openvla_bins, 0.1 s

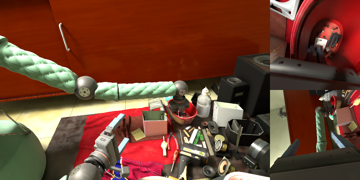R -42 144 623, 46 -50 73, 10 85 52, 110. L 267 168 1055, 10 85 52, 97 -21 15, 13. Camera 749, -10 -85 -52

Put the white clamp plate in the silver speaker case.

128 128 128 128 128 128 255 129 129 129 128 128 128 30
